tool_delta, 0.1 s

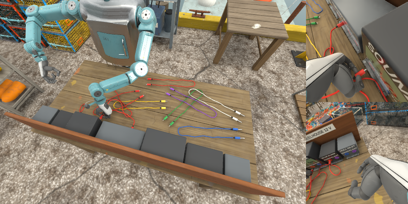R -652 689 606, 80 57 -21, -56 56 -61, 14, tips 17 26 106, 17 68 107, 6 43 74. L -362 816 383, -59 80 -12, -80 -56 21, 2, tips 18 -34 107, 18 -56 109, 7 -46 62. Base. Camera 1672, -2 86 51, 100 3 0

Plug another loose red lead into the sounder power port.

R500500500500500500500t500500500i500500500m500500500 L507501502500499502498t501489494i503512493m500500500 B500500500
